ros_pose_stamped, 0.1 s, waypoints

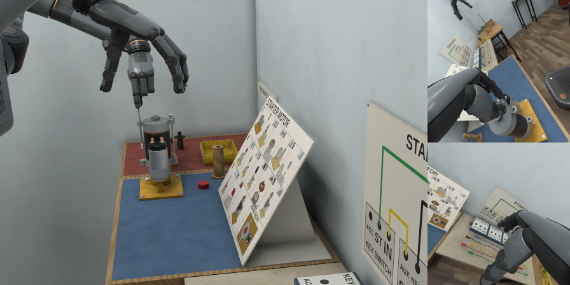R 502 -220 1285, 0 0 -100, 100 0 0, 96, tips 17 -13 122, 29 106 123, 6 107 125, -18 107 121. L 359 419 1103, 2 -4 -100, -29 96 -4, 0, tips 17 -36 123, 24 -58 125, 6 -45 64, -14 -43 56. Base. Camera 675 -1080 1461, -7 95 -31, 100 6 -5
right_pose: {position: {x: 0.5019, y: -0.2198, z: 1.2851}, orientation: {x: -0.707, y: -0.707, z: 0.000, w: 0.000}}
right_gripper: {position: 0.0960}
right_thumb: {thumb_x: 0.0168, thumb_y: -0.0127, thumb_z: 0.1219}
right_index: {index_x: 0.0291, index_y: 0.1060, index_z: 0.1235}
right_middle: {middle_x: 0.0056, middle_y: 0.1070, middle_z: 0.1246}
right_ring: {ring_x: -0.0180, ring_y: 0.1068, ring_z: 0.1211}
left_pose: {position: {x: 0.3590, y: 0.4191, z: 1.1025}, orientation: {x: -0.148, y: 0.989, z: -0.021, w: 0.005}}
left_gripper: {position: 0.0000}
left_thumb: {thumb_x: 0.0166, thumb_y: -0.0359, thumb_z: 0.1234}
left_index: {index_x: 0.0245, index_y: -0.0580, index_z: 0.1250}
left_middle: {middle_x: 0.0056, middle_y: -0.0453, middle_z: 0.0636}
left_ring: {ring_x: -0.0135, ring_y: -0.0427, ring_z: 0.0564}
base: {forward: 0.0000, left: 0.0000, turn_left: 0.000}

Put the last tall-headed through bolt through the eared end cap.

right_pose: {position: {x: 0.5022, y: -0.2198, z: 1.2848}, orientation: {x: -0.707, y: -0.707, z: 0.000, w: 0.000}}
left_pose: {position: {x: 0.3580, y: 0.4201, z: 1.0963}, orientation: {x: -0.147, y: 0.989, z: -0.024, w: 0.003}}
left_thumb: {thumb_x: 0.0213, thumb_y: -0.0549, thumb_z: 0.1163}
left_index: {index_x: 0.0224, index_y: -0.0394, index_z: 0.1169}
left_middle: {middle_x: 0.0056, middle_y: -0.0454, middle_z: 0.0636}
left_ring: {ring_x: -0.0134, ring_y: -0.0428, ring_z: 0.0564}
